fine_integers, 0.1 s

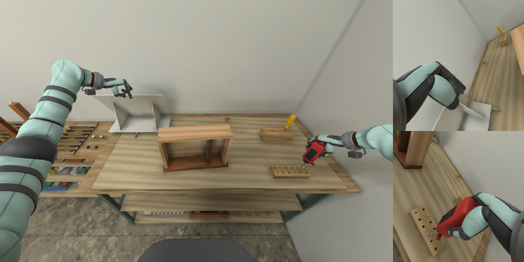R 450 -506 220, -1 4 -100, 94 34 0, 35, tips 9 16 104, 20 63 105, 2 64 105. L 644 300 376, 17 -30 -94, -67 66 -33, 0, tips 18 -37 68, 15 -40 105, 5 -37 63. Base. Head 0 42. Camera 86 -2 683, 73 0 -68, 0 -100 0
45033,-50599,22039,-17820,-25500,-406,3517,855,1573,10378,1964,6256,10524,155,6446,10503,64431,30021,37556,-11519,28241,-5363,0,1797,-3729,6750,1481,-4019,10466,485,-3686,6263,0,0,0,-14,7325

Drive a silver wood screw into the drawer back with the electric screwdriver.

45063,-50564,22016,-17818,-25506,-403,2018,1709,6049,8185,1682,3645,9523,308,4323,9708,64429,30033,37549,-11517,28236,-5372,0,1833,-3727,6721,1482,-4002,10484,470,-3665,6281,-7,6,1,-14,7325
